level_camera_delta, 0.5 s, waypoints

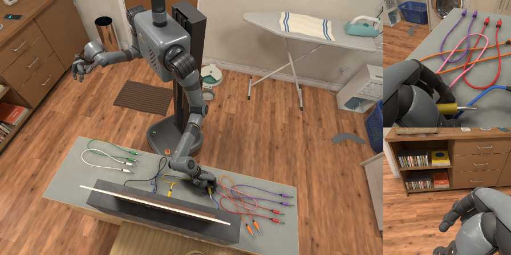R -622 907 880, -22 83 -51, -79 16 60, 11, tips 17 27 124, 25 65 125, 6 44 75, -13 40 67. L 138 1057 272, 12 82 -56, -90 -16 -41, 11, tips 17 -27 123, 25 -66 125, 6 -44 75, -13 -40 67. Base. Camera 1076, 4 85 52, 100 -5 0

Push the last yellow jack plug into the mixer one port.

R500500500500500500499t500500500i500500500m500500499r500500500 L500503500500500500501t500501500i500500500m500500500r500500500 B500500500
